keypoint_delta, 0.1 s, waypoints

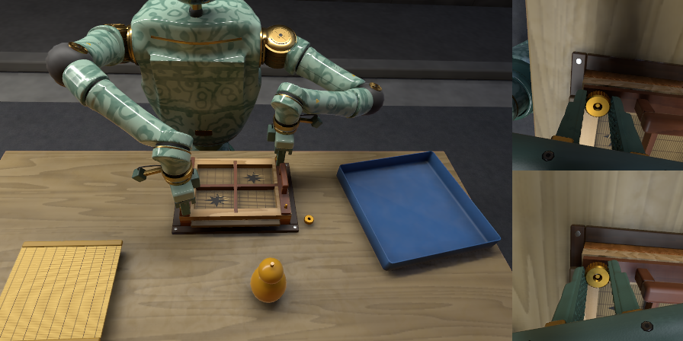R -146 721 492, 1 100 0, -35 0 94, 25. L 108 722 671, -1 100 0, -6 0 -100, 26. Base. Camera 800, 4 76 65, 100 -5 0

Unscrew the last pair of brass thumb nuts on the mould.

R499500501502499512501499483 L499500500507500514494500486 B500500500
